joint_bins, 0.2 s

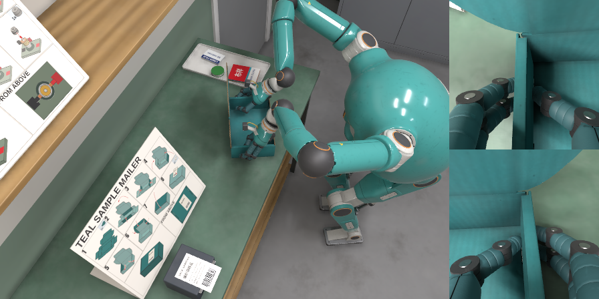R joints 146 60 -112 130 -127 74 20, 558 -114 23, 72 -6 -69, -2 -100 7, 7, tips 0 -10 145, 12 14 147, -12 14 146. L joints 148 58 -108 122 -106 76 4, 541 117 25, 53 16 -83, 0 -98 -19, 4, tips 0 16 145, 12 -7 146, -12 -4 145. Torso joints 302. Base. Camera 575 908 1199, 3 -57 -82, -100 1 -4

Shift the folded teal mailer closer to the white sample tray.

128 128 128 128 128 128 128 20 128 125 128 128 130 128 128 130 128 128 128 128 128 128 128 128 14 128 135 130 128 122 130 128 122 130 128 128 128 128
